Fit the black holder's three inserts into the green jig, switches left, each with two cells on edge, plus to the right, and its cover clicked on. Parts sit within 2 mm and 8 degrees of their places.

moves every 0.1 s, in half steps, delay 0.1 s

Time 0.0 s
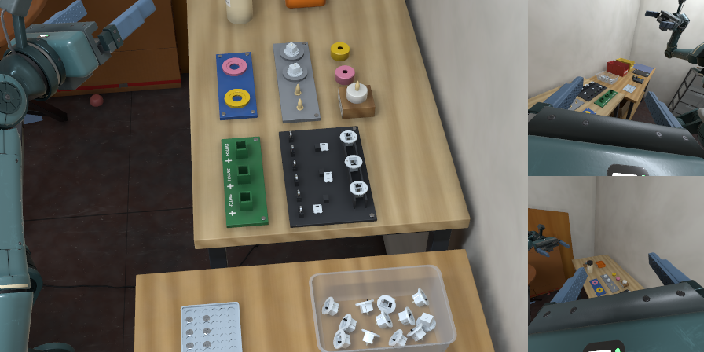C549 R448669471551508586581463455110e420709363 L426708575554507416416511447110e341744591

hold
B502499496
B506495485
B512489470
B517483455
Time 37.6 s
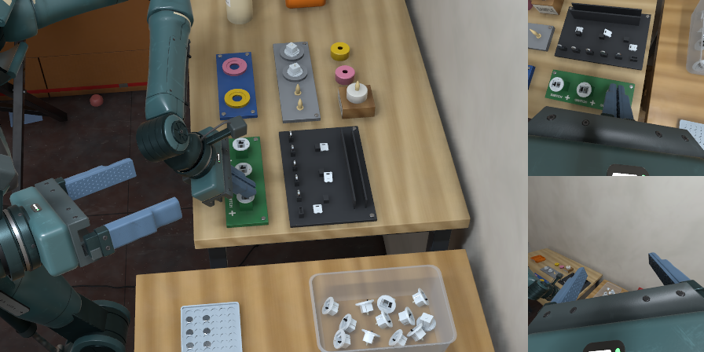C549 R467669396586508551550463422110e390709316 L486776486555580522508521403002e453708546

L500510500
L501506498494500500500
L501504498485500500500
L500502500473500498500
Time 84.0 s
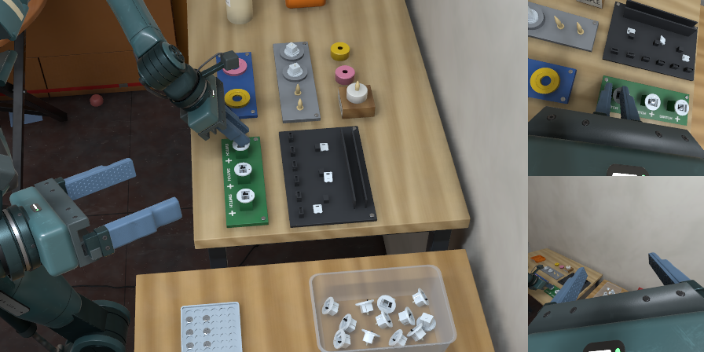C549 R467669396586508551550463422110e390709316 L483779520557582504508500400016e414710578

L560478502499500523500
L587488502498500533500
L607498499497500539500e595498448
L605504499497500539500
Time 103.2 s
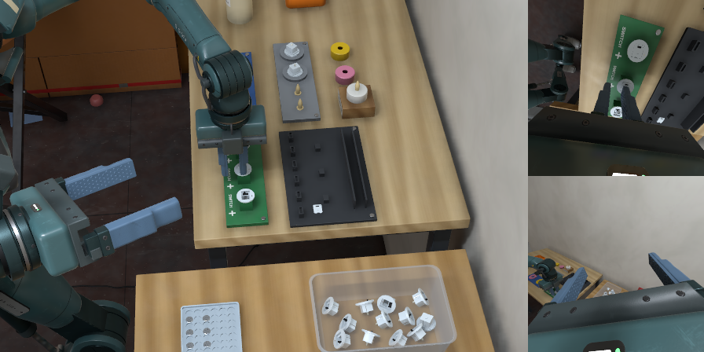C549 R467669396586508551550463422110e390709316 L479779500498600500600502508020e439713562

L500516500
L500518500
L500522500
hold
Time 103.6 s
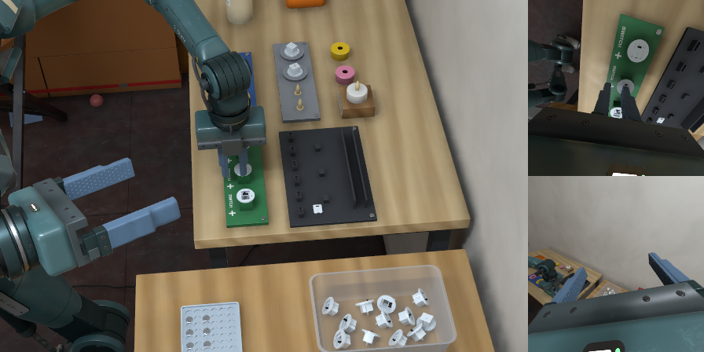C549 R466669396586508551550463422110e390709316 L479780500500600500600500508019e439713562

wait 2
L502504501499504502506
L507486498501510502500
L526480491502530499500
L543482482503554497500
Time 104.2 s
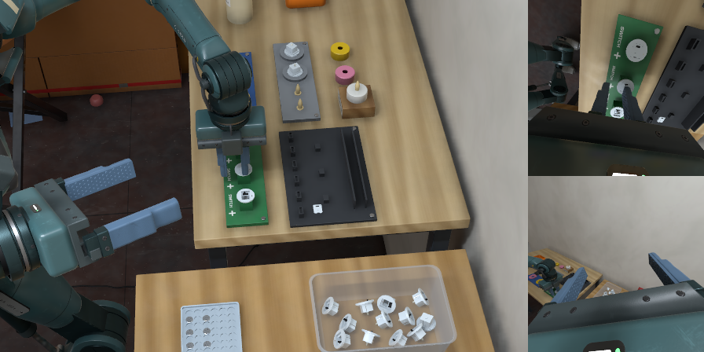C549 R467669396586508550550463422110e390709316 L479779500499600501600501505025e439713562

L553490478505568497500e536488465
L558494476506572495500
L558496476506572495500
L553500477506570495500
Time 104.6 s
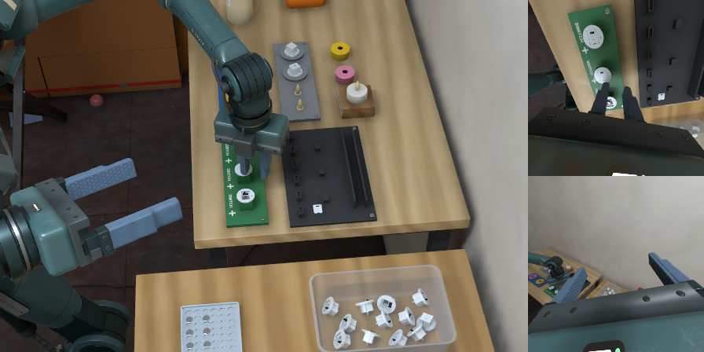C549 R467669396586508550550463422110e390709316 L489776496502600503592499462025e446711555

L554502475504570495500
L554504475504572495500
L554506475506572494500
L552508474506570494500
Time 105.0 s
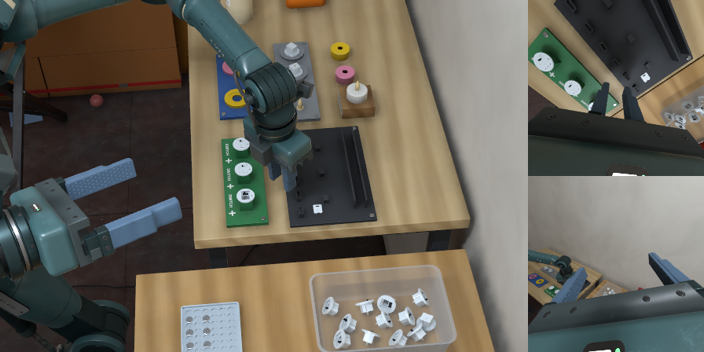C549 R467669396586508550550463422110e389709316 L501777490507600504562498422025e451711548

L547510477504564495500
L539512481503554497500
L527516485503540497500
L521518487501528496500
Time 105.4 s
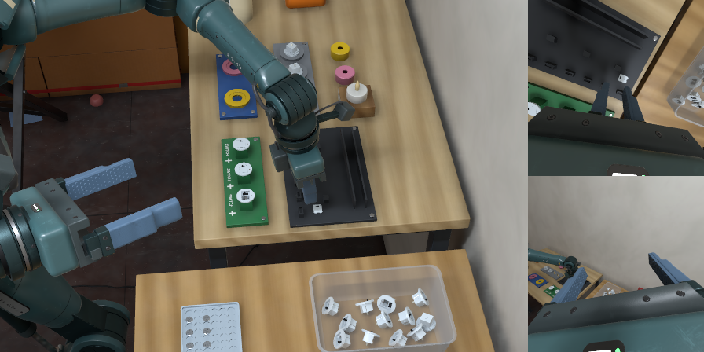C549 R467669396586508550550463422110e389709316 L510779486512599502521500402025e455712540

L510518495501516498500
L503518497
L500512500500502500500
hold
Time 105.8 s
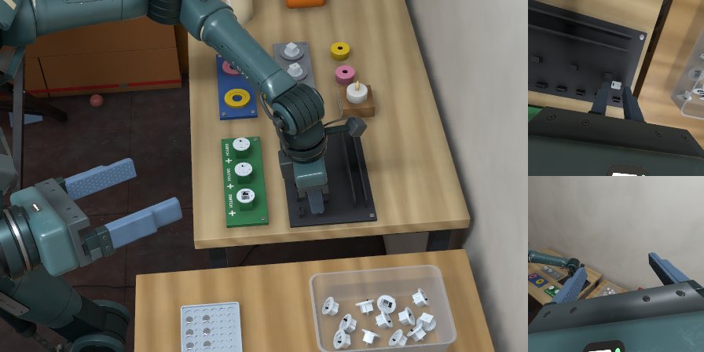C549 R467669396586508551550463422110e389709316 L513782484513599501507500400025e456713538

hold
hold
L500510500
L500518500
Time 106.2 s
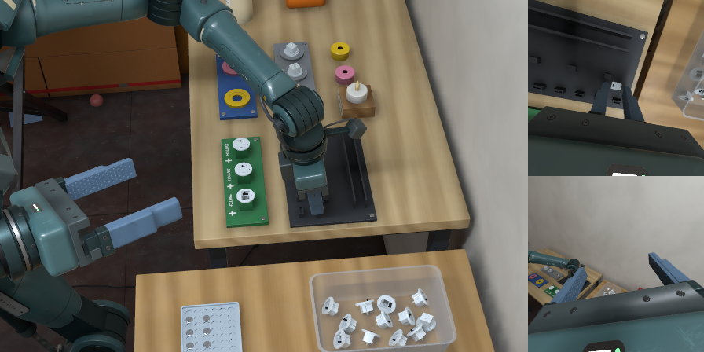C549 R467669396586508551550463422110e389709316 L513783484513599501507500400025e456714538

L500518500
L501510498
L500506500
hold
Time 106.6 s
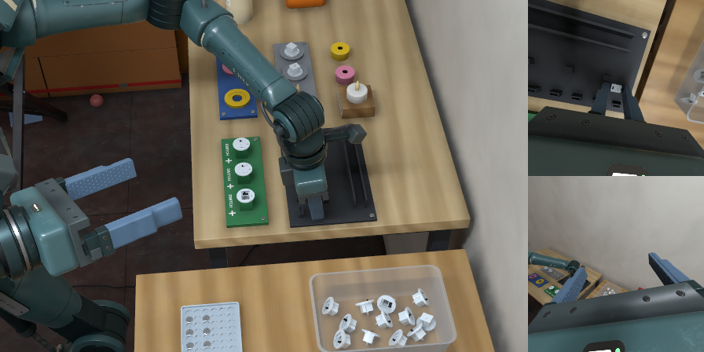C549 R467669396586508551550463422110e389709316 L513786484513599501507500400025e456715537

hold
L500500500500500500489
hold
hold
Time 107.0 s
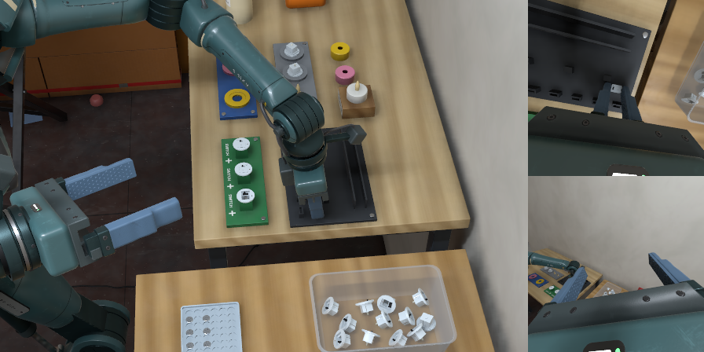C549 R467669396586508551550463422110e389709316 L513786484513599501507500400018e456715537

hold
hold
L500500500500500500495
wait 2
L498482499
L492462500
L466450502501500504500e492468527
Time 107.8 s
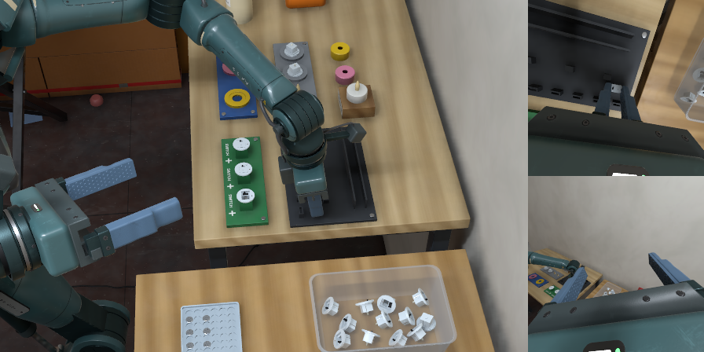C549 R467669396586508551550463422110e389709316 L513784484513599501507500400017e456715538

L438452506500500508500
L414466509499500510500
L403484508498500512500
L412496507498500512500
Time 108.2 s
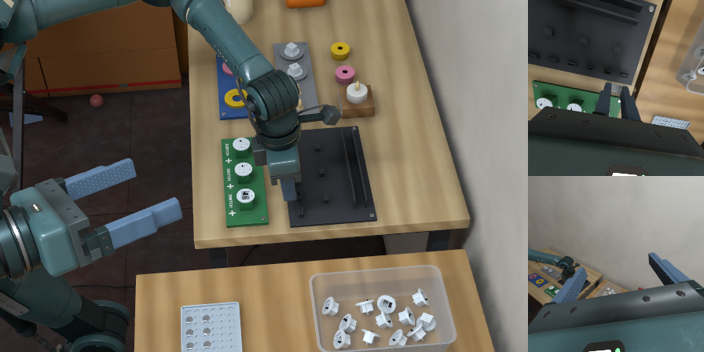C549 R467669396586508551550463422110e390709316 L499776485509600501507500400017e453709545

L427502505499500510500
L446506504500498508500
L461508505
L474510503501500504500
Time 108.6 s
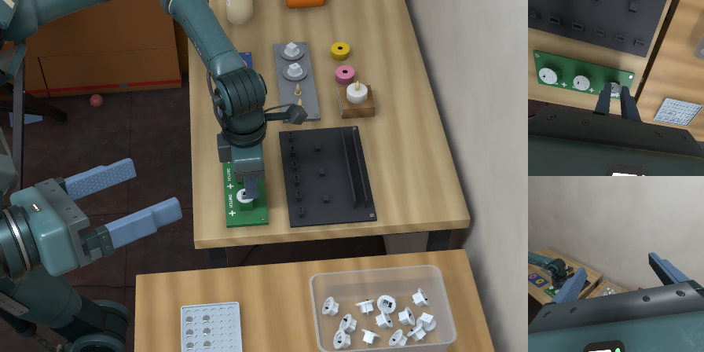C549 R467669396586508551550463422110e390709316 L485776486502600500508500400017e449710551

L487512500
L496508499
L500504500
L500500500
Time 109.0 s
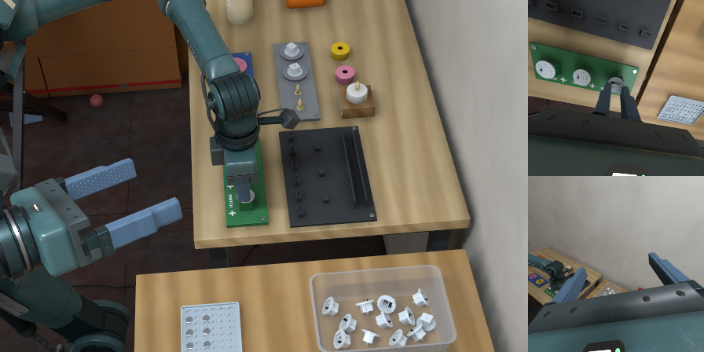C549 R467669396586508551550463422110e390709316 L483778487501600501507501400017e448711552

hold
L500500500
L500504500
L500506500
L500506500
L499506502
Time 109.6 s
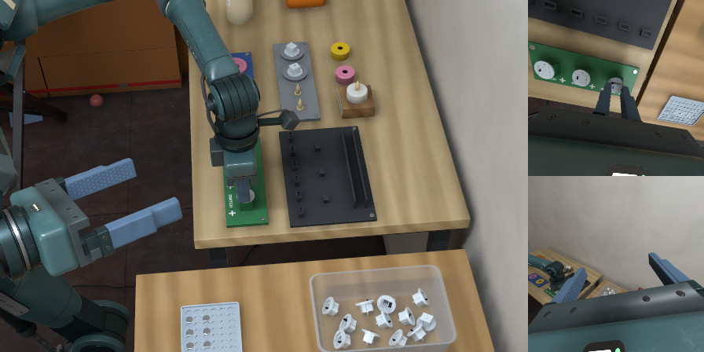C549 R467669396586508551550463422110e390709316 L483778487501600501507501400017e448711552

L499504504
L500502506
L501502504
hold
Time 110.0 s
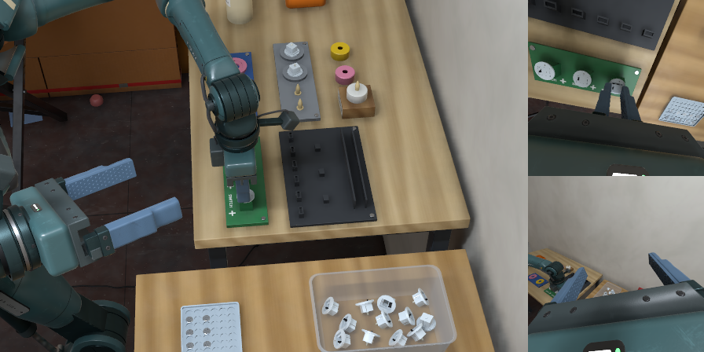C549 R467669396586508551550463422110e390709316 L483779487501600501507501400017e448711553

L502502501
L504502501
L504502499
L502504501
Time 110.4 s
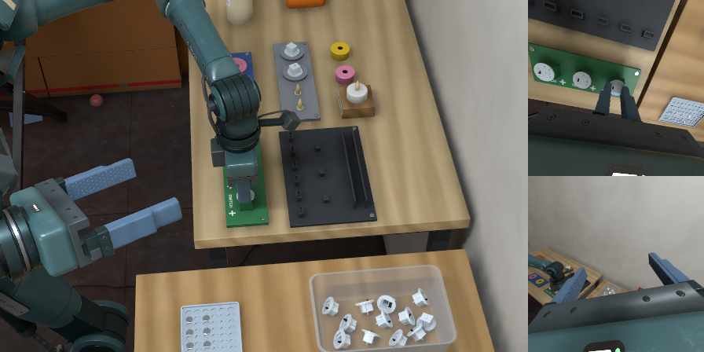C549 R467669396586508551550463422110e390709316 L483779487501600500507500400017e448711553

L500502500
L500502500
hold
hold
L500502500500500500510
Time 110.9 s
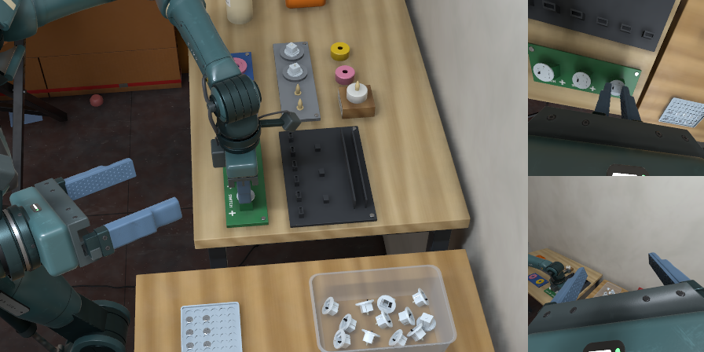C549 R467669396586508551550463422110e390709316 L483780487501600501507501400017e448711552

L500502500500500500507
hold
hold
L500498500
L500494500499500502500
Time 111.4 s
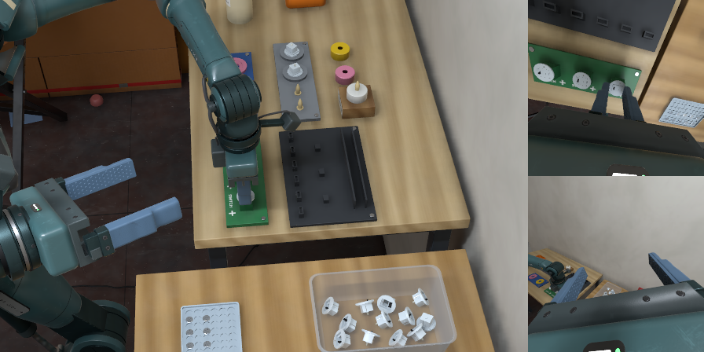C549 R467669396586508551550463422110e390709316 L483780487501600501507501400024e448711552

L501492504499500504500
L500494513
L500498519
L501502517
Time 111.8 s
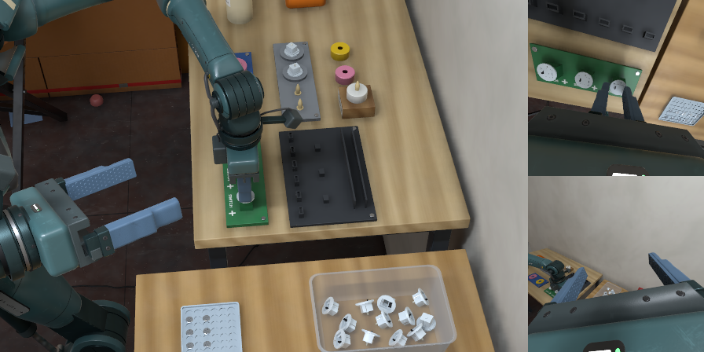C549 R467669396586508551550463422110e390709316 L483779488499600500508500400024e447711553

L500506508
L499510504
L499512502
L502512501
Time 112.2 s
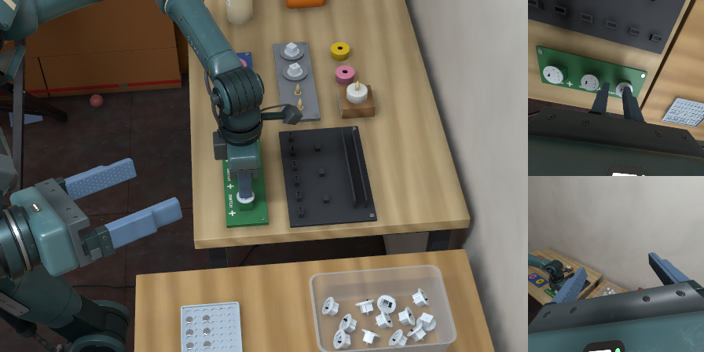C549 R467669396586508551550463422110e390709316 L483780491499600500507500400024e446711555

L500518500
L500520500
L499522502
hold
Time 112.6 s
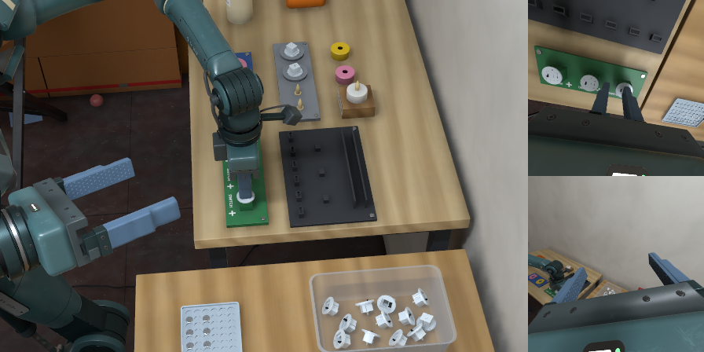C549 R466669396586508551550463422110e390709316 L483780491500600500507500400024e446711555

hold
L499508502
L499490502503500497540
L494470506504500480540
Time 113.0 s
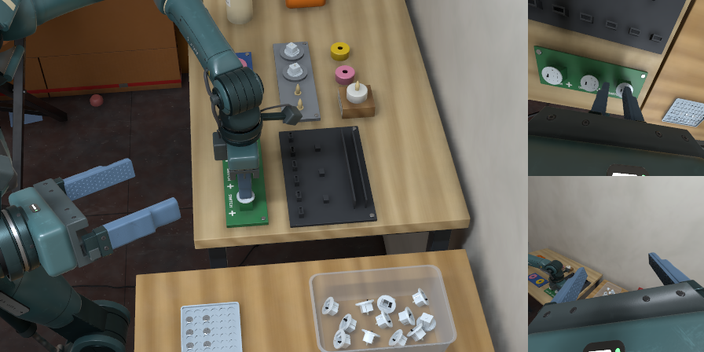C549 R467669396586508550550463422110e389709316 L483780491500600499507499400025e446712555

L488450513505500462540e472472535
L481450521504500453540e462470543
L480456523504500453540e458482542
L478466525504500459540
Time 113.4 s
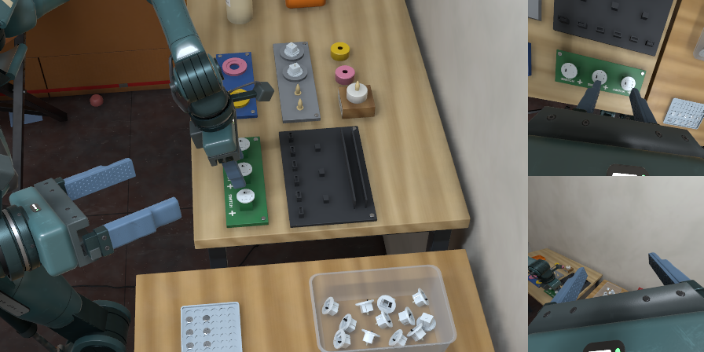C549 R467669396586508551550463422110e390710316 L481771494526597502507500400056e441707561

L478470523503500463540
L480478519501500469540
L485482514501500477500
L491490510502500488500
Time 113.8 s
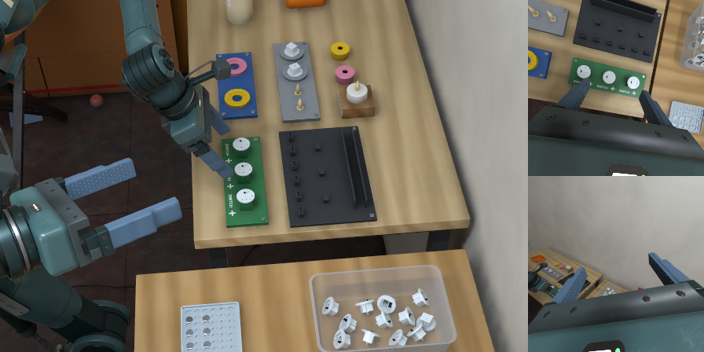C549 R467669396586508551550463422110e390709316 L476765498549587503507500400092e432706568

hold
hold
hold
hold
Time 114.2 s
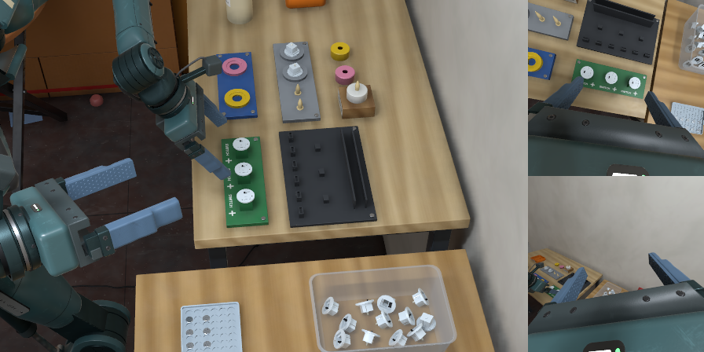C549 R467669396586508551550463422110e390709316 L475764499552585504507500400110e430707570

hold
hold
hold
hold
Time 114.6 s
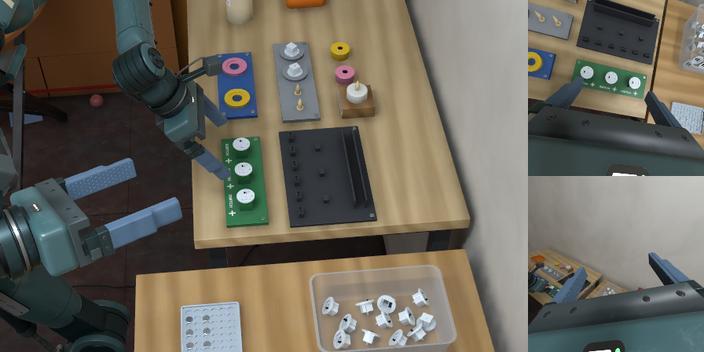C549 R467669396586508551550463422110e390709316 L475764499552585504507500400110e431707570

hold
hold
hold
hold
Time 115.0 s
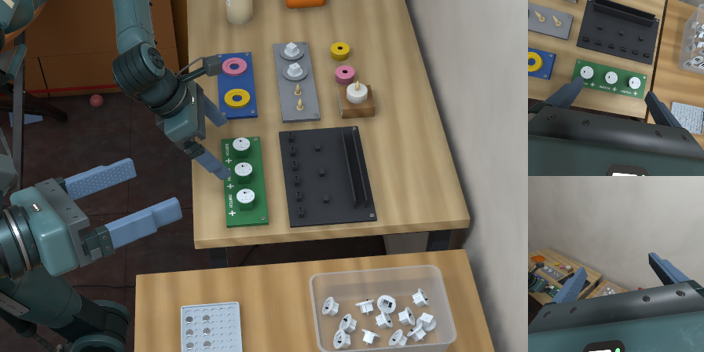C549 R467669396586508551550463422110e390709316 L475764499552585504507500400110e431707570

done
